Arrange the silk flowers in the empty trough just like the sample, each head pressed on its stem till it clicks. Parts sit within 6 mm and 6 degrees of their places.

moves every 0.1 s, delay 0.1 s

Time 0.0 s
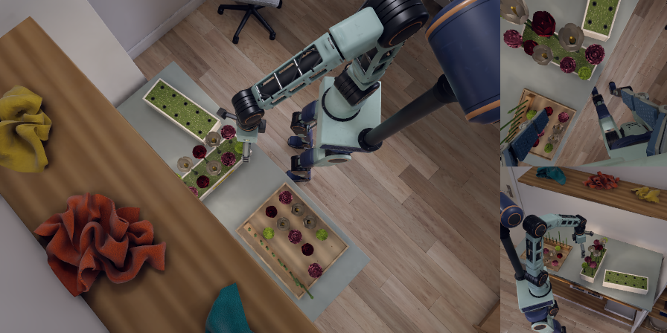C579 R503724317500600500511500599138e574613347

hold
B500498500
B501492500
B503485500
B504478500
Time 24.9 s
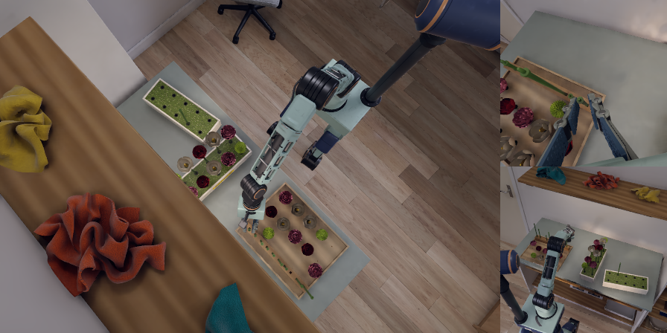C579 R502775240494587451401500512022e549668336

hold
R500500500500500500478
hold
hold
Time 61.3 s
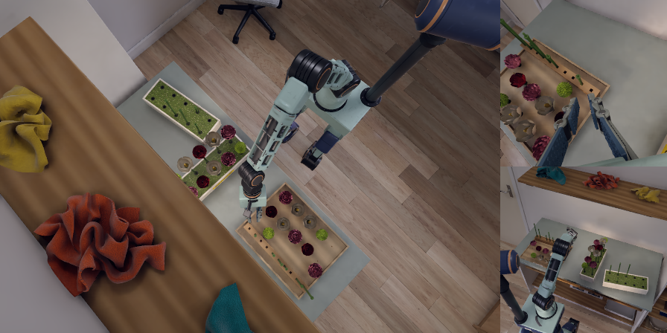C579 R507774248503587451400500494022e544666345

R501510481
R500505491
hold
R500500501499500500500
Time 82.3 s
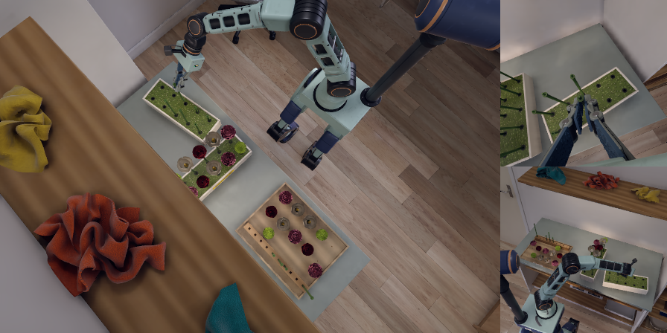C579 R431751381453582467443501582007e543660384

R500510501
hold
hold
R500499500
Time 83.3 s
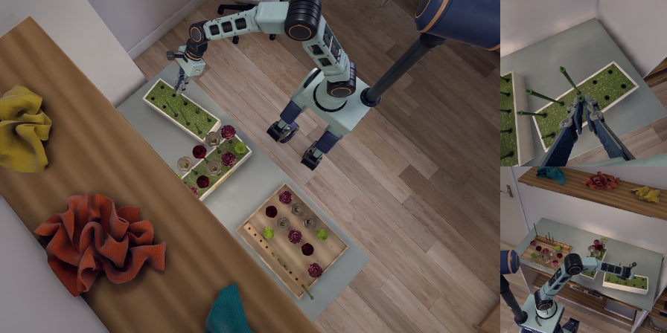C579 R431759382452582469445500583007e540662385

R500508500
R500509500
R500507500
hold
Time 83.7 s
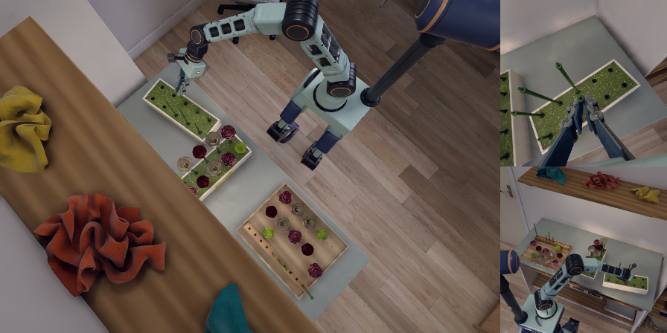C579 R431762382453582469445500583007e538663386

hold
hold
hold
R500508500
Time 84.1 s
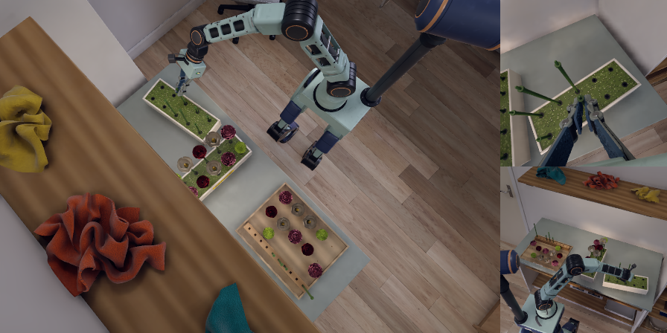C579 R431763382452582469445500583007e538663386

R500516500
R500520500
R501518500
R500512500
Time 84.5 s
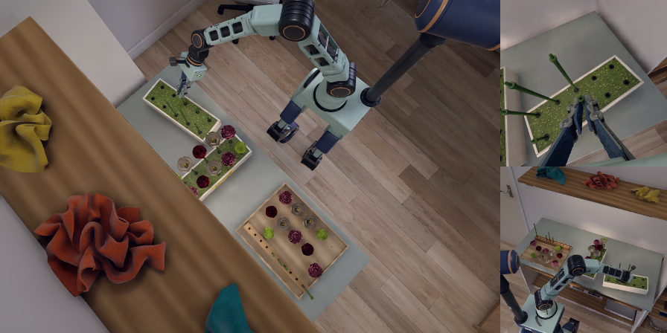C579 R431768382453582469445500583007e536665387

R500508500500500500515
hold
hold
hold
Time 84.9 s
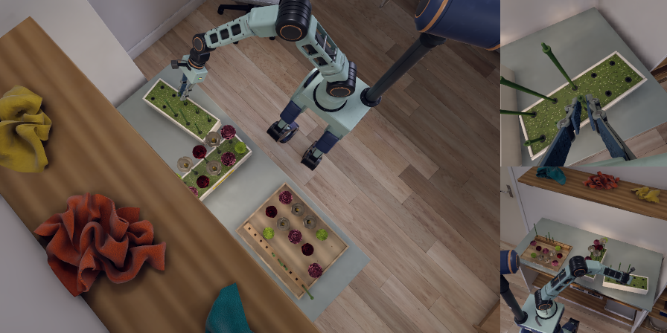C579 R431773382452582469445500583019e535666388

R500500500
hold
hold
hold
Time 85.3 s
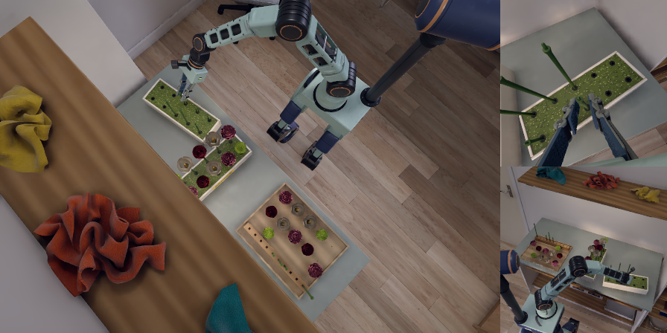C579 R431773382452582469445500583022e535666388

R506494504
R512488508
R515485508500499500500
R516486504500496500500
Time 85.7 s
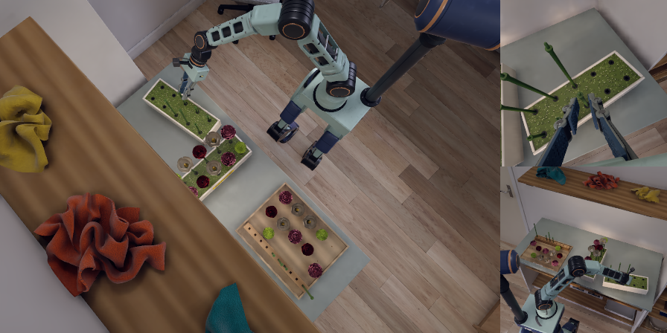C579 R432771383452582469445500583022e537664388

R522481495500491500500
R530476488500486500500
R535472481500483500500
R537472477500482499500
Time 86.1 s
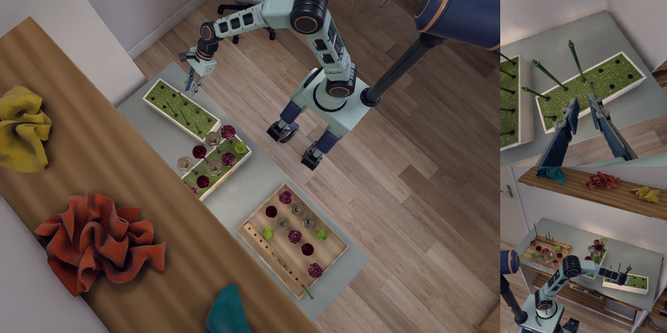C579 R443762382456582463435499576022e546658388

R538473474500482499500
R537475472500482499500
R537477467500482499500
R535480465499482500500
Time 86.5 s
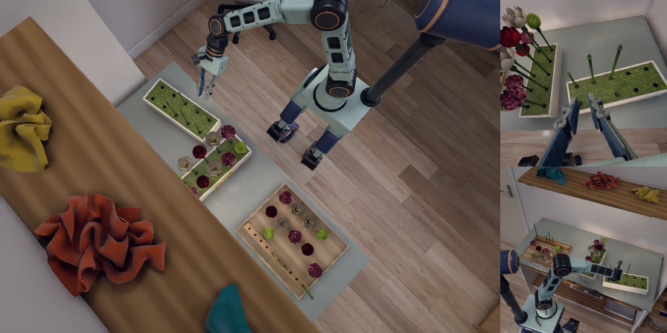C579 R457751373466582454419499559022e558652386

R534484462499481499500
R533486459500481499500
R530491456500483499500
R529493454500484500500
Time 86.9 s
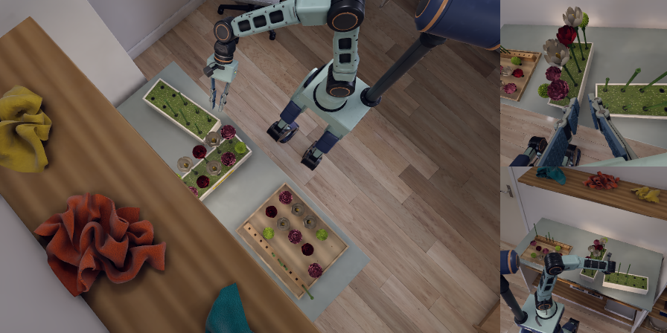C579 R474742355481582446405499532022e567649383

R526497453499485500500
R525500453499486499500
R523503453500488499500
R522504452500489500500
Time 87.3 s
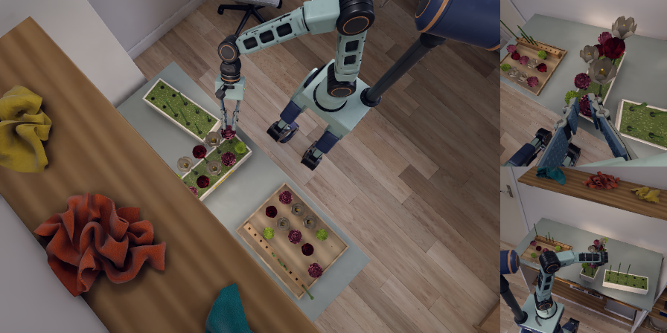C579 R486741335494582443401500510022e570648379

R520506452499491500500
R519508452499493500500
R519509450
R518509451500498500500
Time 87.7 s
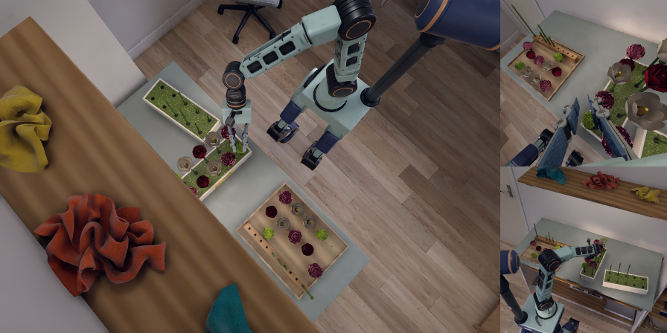C579 R494743313502582443400500496022e569648376

R518509452
R517510452
R517510452
R517510452
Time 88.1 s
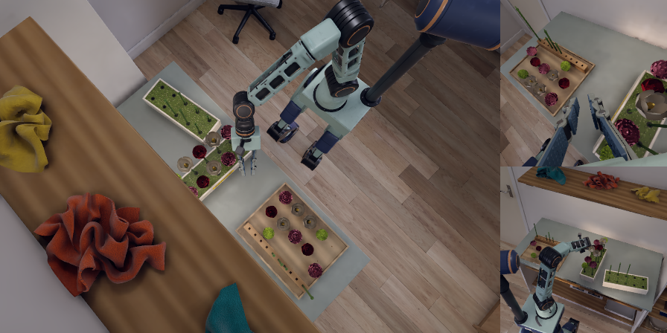C579 R501747294504582443400500494022e566649371

R518511451
R517511452499501500500
R517511453
R518511451
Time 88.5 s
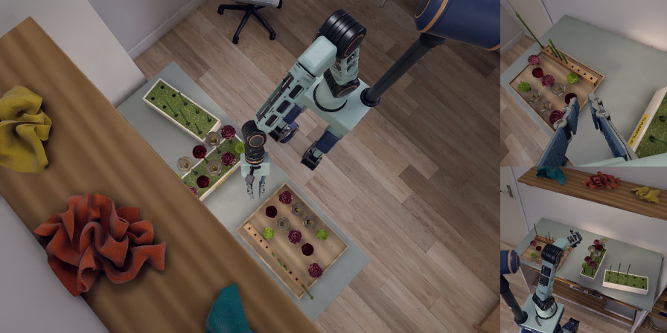C579 R510753270503582443400500494022e562652363

R519511451
R518511453
R518510453
R519511451
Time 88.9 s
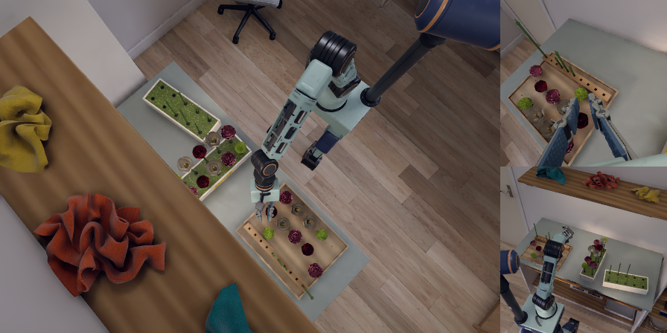C579 R517757252503582443400500494022e557657352

R520510452
R521510453
R519509457
R517509461
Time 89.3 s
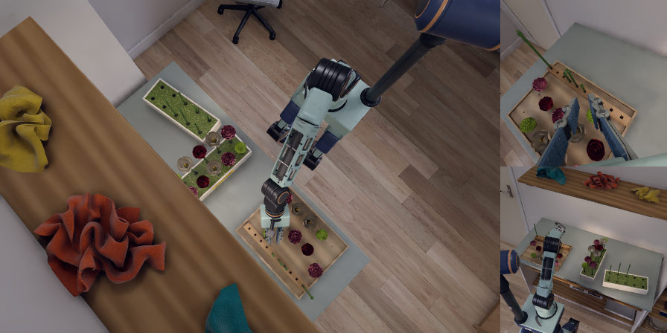C579 R526762228503582443400500494022e557663337

R513507471
R508504481
R503502491
hold
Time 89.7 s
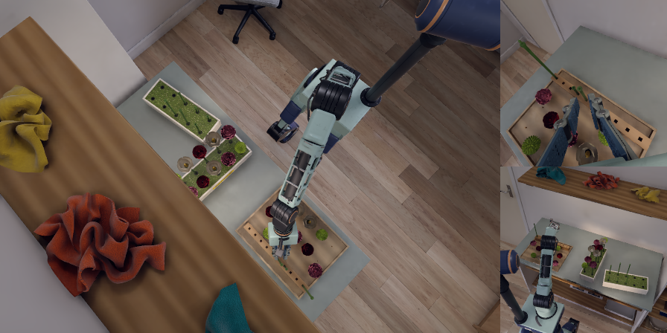C579 R532765214503582443400500495022e559669327

hold
hold
R501506496
R501512491
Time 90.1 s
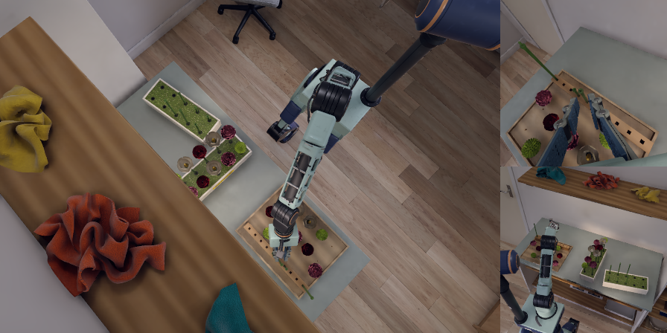C579 R532766214503582443400500495022e559669327

R501517488
R501517488
R501515490
R500510493
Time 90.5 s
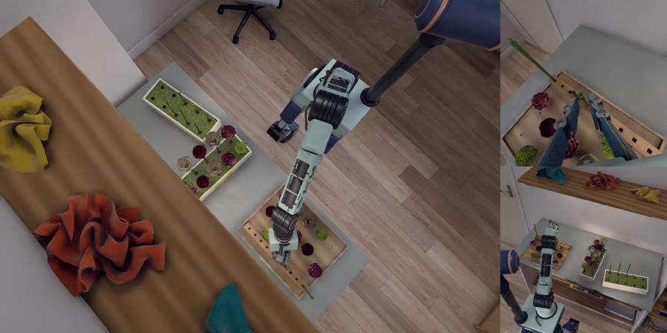C579 R532772209503582443400500494022e557674322

R500505497
R500501499
hold
R500500500500500500478
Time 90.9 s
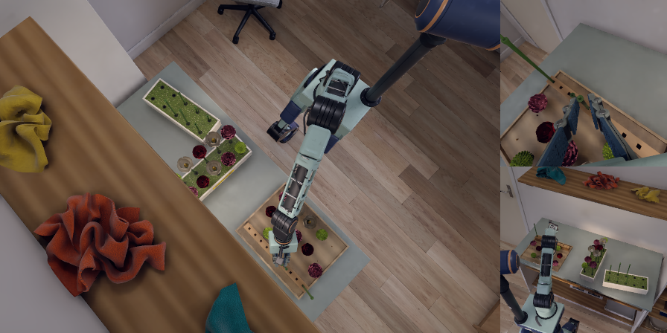C579 R532775207503582443400500495022e557676320

hold
hold
hold
hold
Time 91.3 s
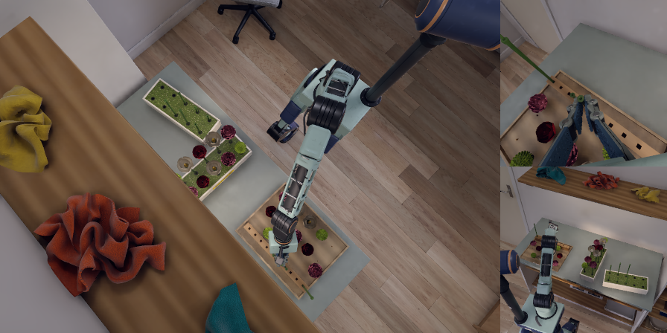C579 R532775207503582443400500495007e557676320

hold
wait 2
R500490500
R500480500
R500473500
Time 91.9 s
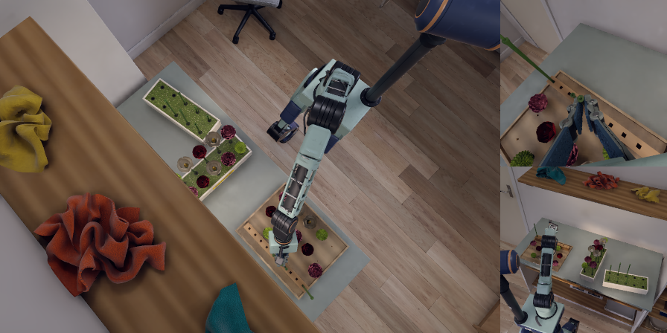C579 R532774207503582443400500495007e557676321

R498473499
R489478497
R477486495500501500500
R462491496500504499500
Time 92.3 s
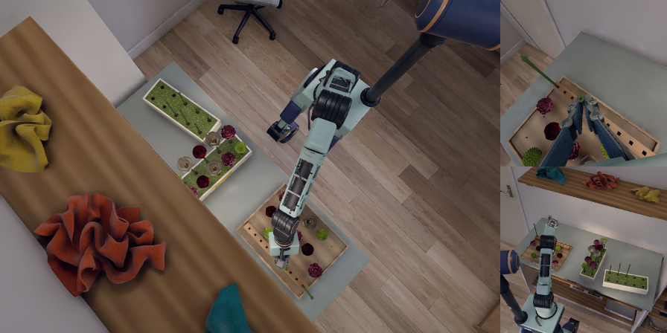C579 R531762207503582443400499495007e559673322

R453490500499507500500
R449489506499509500500
R449489510500509500500
R447490514500508500500
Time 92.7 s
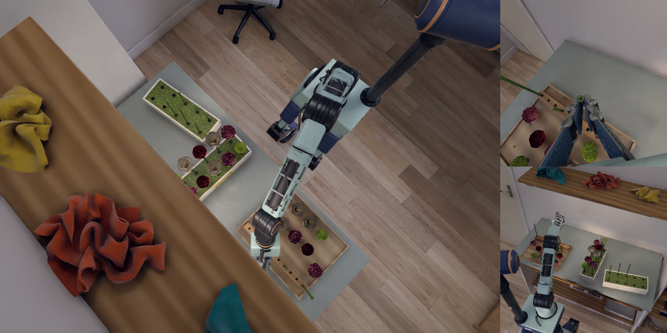C579 R512758207498582443400500504007e553677322

R448490517500508501500
R452490520499508501500
R454491523500508500500
R452491526500508500500
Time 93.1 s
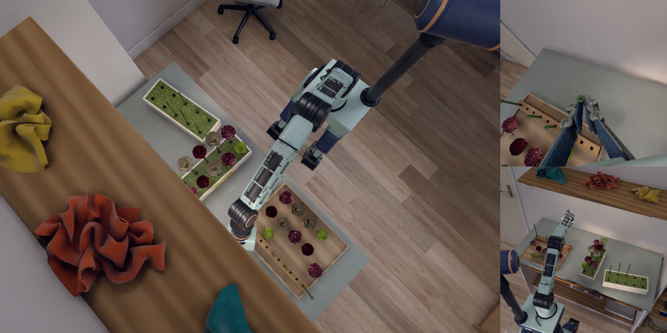C579 R490753214491582443401500516007e547680324

R454491527500507500500
R456491529500507501500
R456491531500508501500
R457492532500508500500
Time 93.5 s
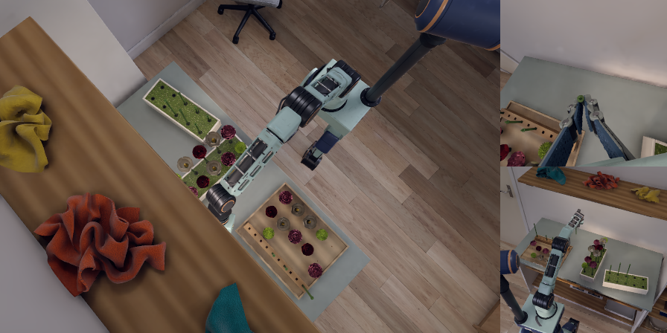C579 R469749227485582445404500527007e540681329

R458493534500507500500
R459494535500507500500
R460493536500508500500
R463494537501508500500
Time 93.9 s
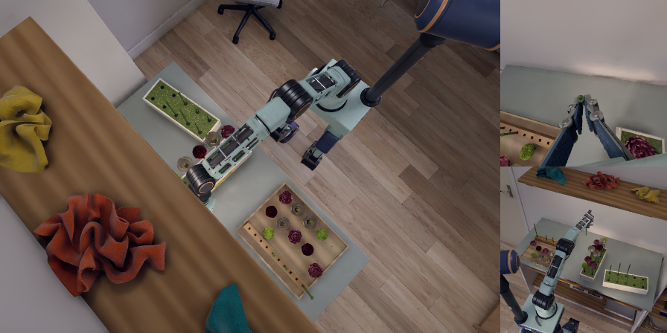C579 R453747240479582446407500536007e534682334

R464495538500508501500
R464495540500508500500e490503511
R464495542500508500500
R466497542501508500500
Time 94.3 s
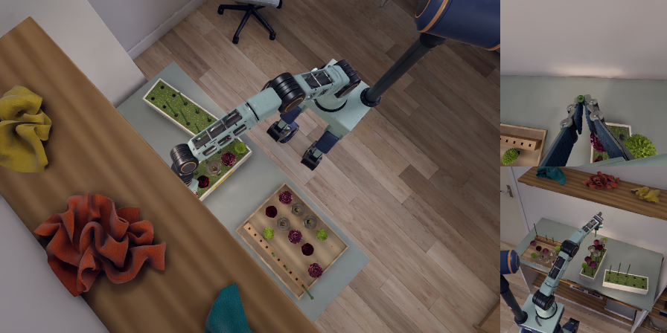C579 R435744259472582450413500548007e529683340

R469498542500508500500
R469498544500508500500
R470499546500508501500
R473500546500507501500
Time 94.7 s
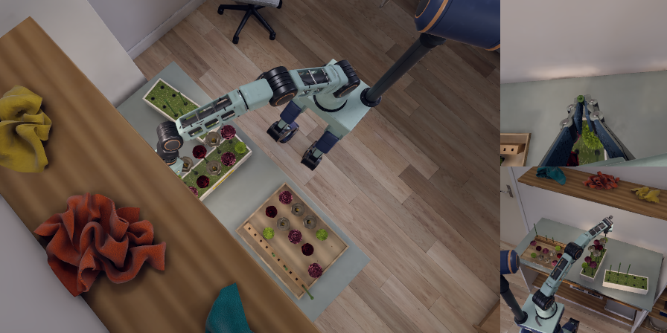C579 R421742278467582454419500559007e524685346

R474501547500508500500
R475501548500508500500
R477503548501508500500
R480503549501508500500
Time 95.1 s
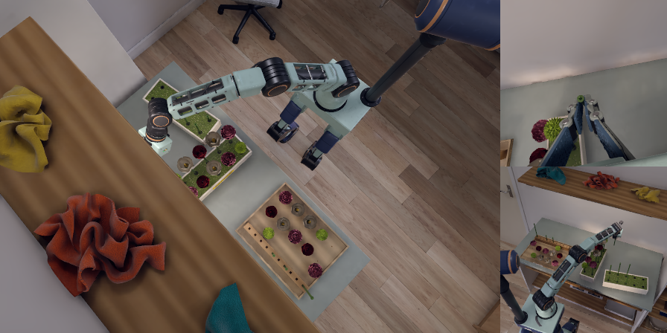C579 R409743299461582458426500568007e520685354

R481505551500508500500
R483505552500508500500
R485505551500507500500
R486506550501507500500
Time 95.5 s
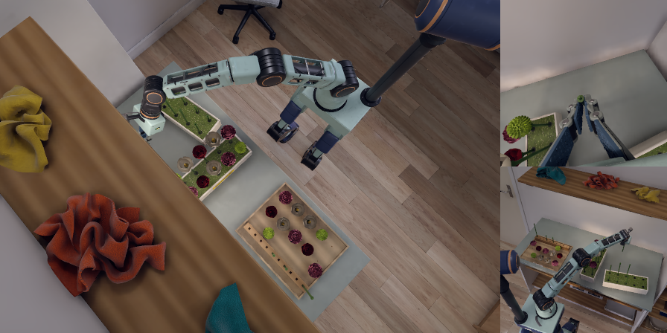C579 R401745321457582463435500576007e518685362

R487508551501507500500
R489509553500508500500
R491509553500507500500
R492508552500507500500
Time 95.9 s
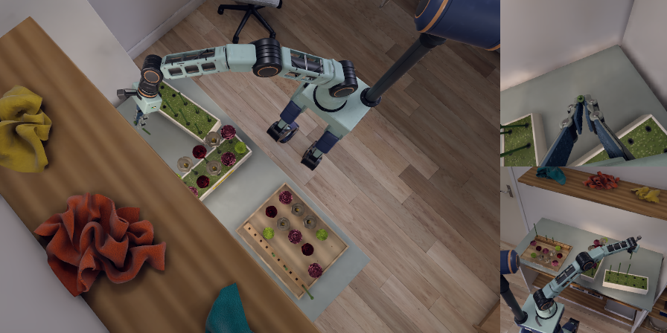C579 R396748344453582468444500583007e516686371

R493509553501507500500
R495510553500507500500
R496511553500507500500
R496511550500507500500
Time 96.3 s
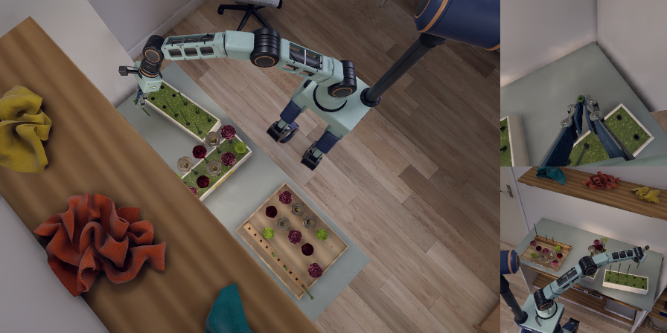C579 R393752367450582473452500588007e515687380

R497510543501506500500
R498508532501504500500
R499506521
R500504511
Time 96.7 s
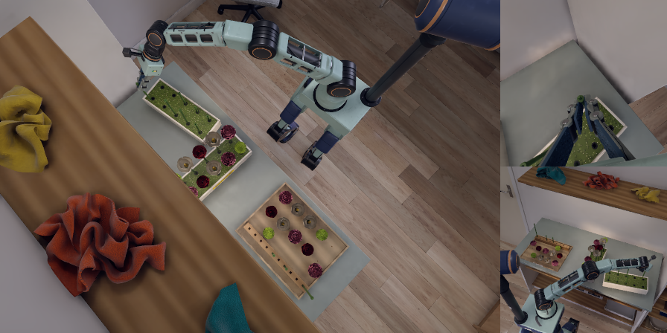C579 R392756386448582477460500592007e515689387

hold
hold
hold
hold
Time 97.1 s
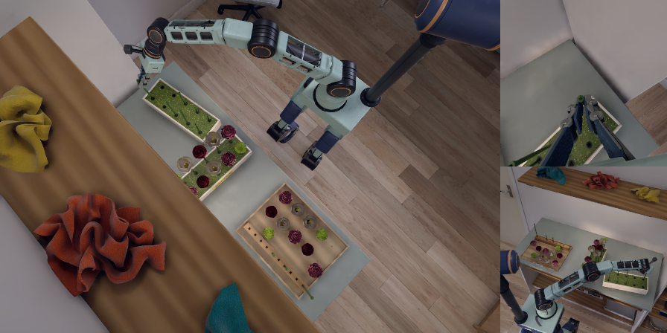C579 R392757388448582478460500592007e514689388

R500504499
R500508499
R500509499
R500507500
R500508501
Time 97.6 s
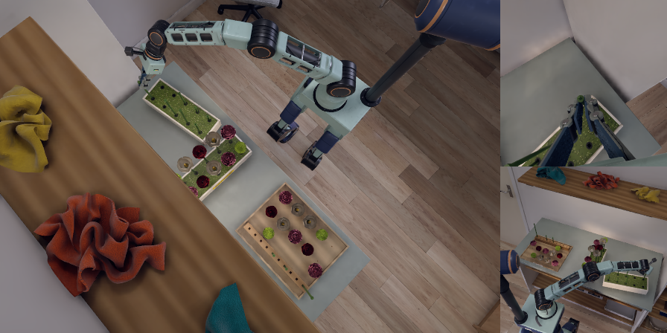C579 R392760388448582478460500592007e514690388

R500510501
R500506500
R500501500
hold
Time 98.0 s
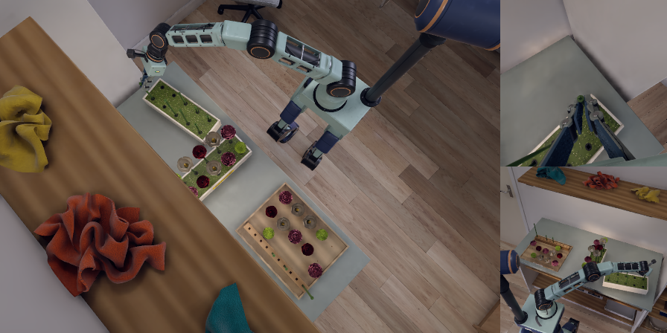C579 R392763388448582478460500592007e514690389

hold
hold
hold
R500509500
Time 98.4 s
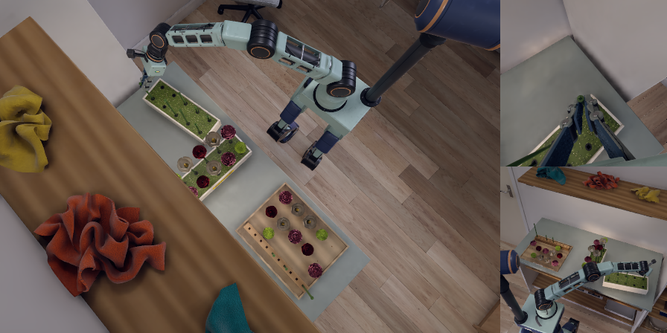C579 R392763388448582478460500592007e514690389

R500517500e497504498
R499521500e497505498
R500519500e497505500
R500514500e499504501
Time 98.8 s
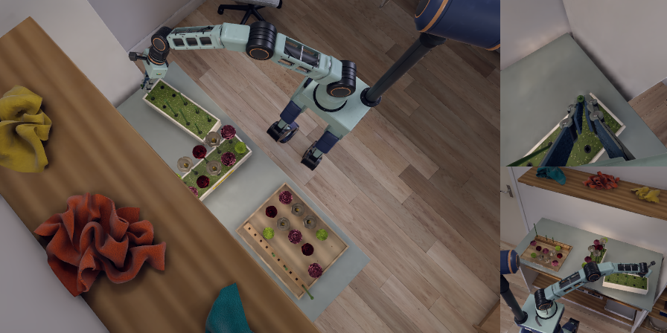C579 R392769388448582478460500592007e513692388

R500507500499500500515e500502501
R500503500
R500501500500500500500
hold
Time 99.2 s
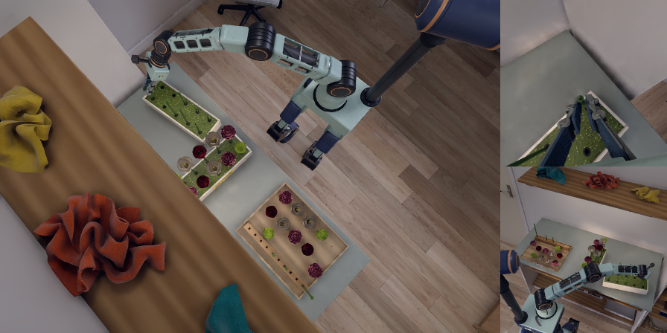C579 R392773388448582477460500592018e512693389

hold
hold
hold
hold
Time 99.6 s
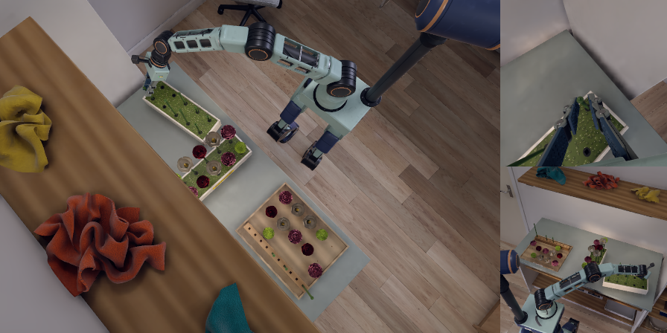C579 R392773388448582477460500592022e512693388

R507495503
R515488506
R523479508500499500500
R528475506500497500500
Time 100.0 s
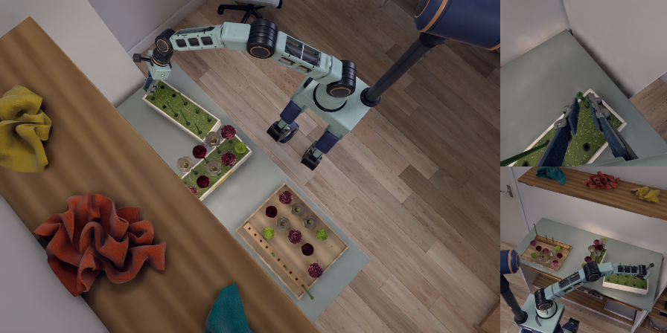C579 R395770390448582477460500592022e515689389

R533469498500495500500
R536467489500494500500
R537467480500494499500
R535470474500494499500
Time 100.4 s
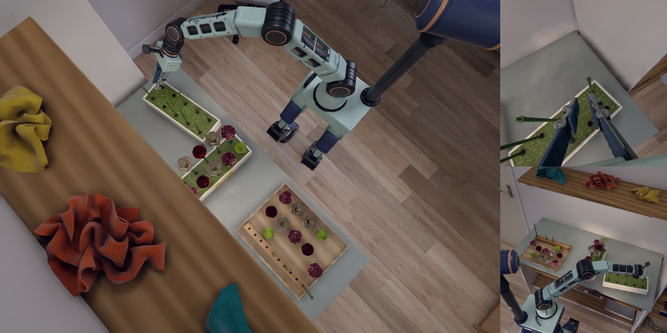C579 R409758389448581474455500589022e527673390

R532472469500493499500
R532473465500493499500
R530476463500494499500
R530477460500493499500
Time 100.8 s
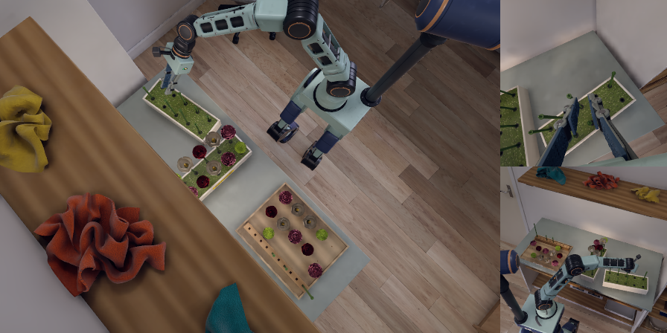C579 R422746378450582470448500585022e541661386

R528479460500493499500
R528480458500493499500
R528482457500493499500
R527484457500493500500
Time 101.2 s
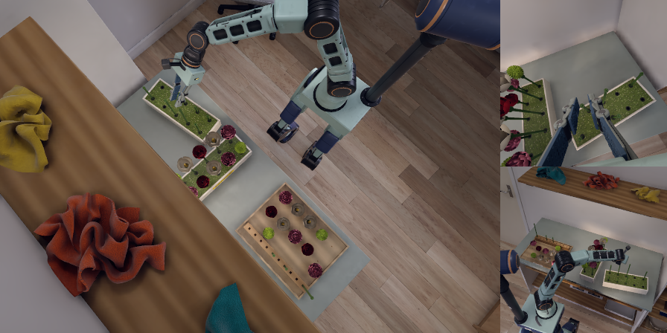C579 R436736358455582465439500579022e552654380

R527487456500493500500
R527488454500493499500
R527490454500493499500
R527492454500492500500
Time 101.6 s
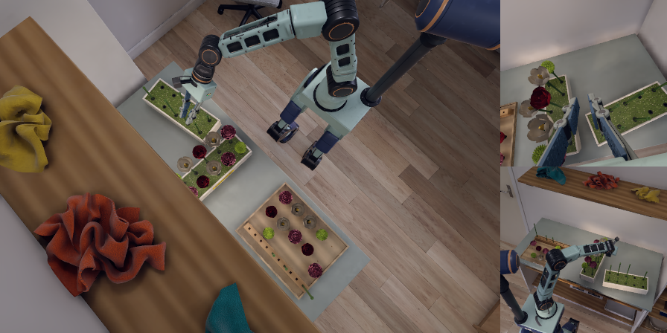C579 R447730341458582461432499573022e562650377

R526494455499492500500
R527496455499492499500
R527498454500492499500
R528500455500492500500
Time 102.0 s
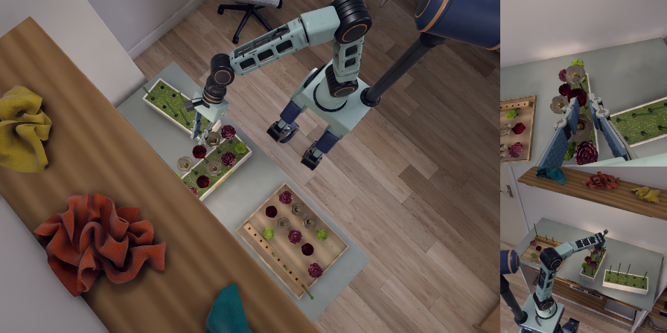C579 R458727321463582457424500565022e567649374

R529503455499492500500
R529504455500492500500
R529505455500492500500
R530507456499492500500
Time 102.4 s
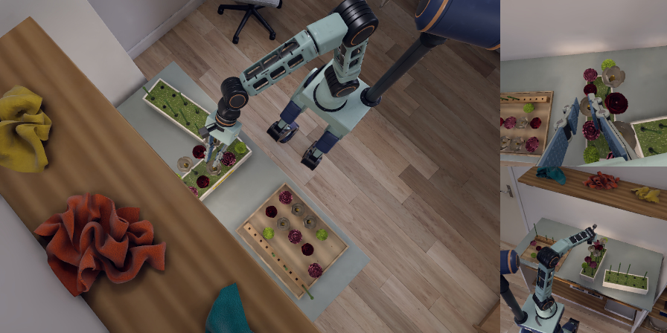C579 R472727298469582452416500554022e569648371

R532508458499492500500
R532509459500492500500
R532510459500492499500
R532511459500492499500
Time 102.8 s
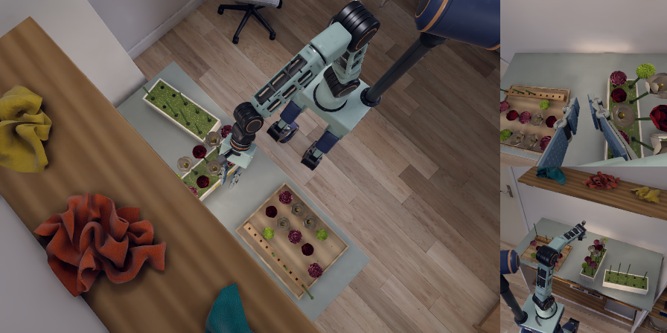C579 R486731279475582449410499544022e570649367

R533510460499493500500
R534511460499493500500
R536511460500492500500
R534511461500493500500
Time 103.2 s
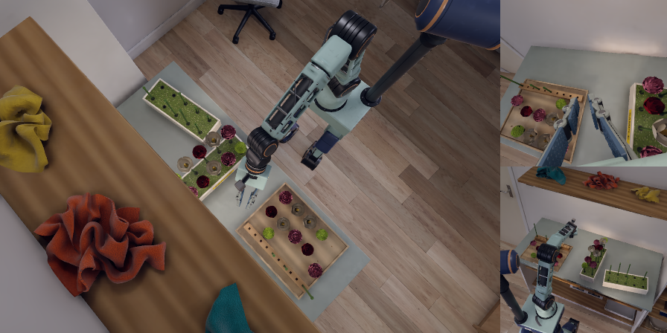C579 R500736261481582446406500533022e568650362

R535511461499493500500
R535510461499493500500
R535510461500493500500
R535510461500494500500
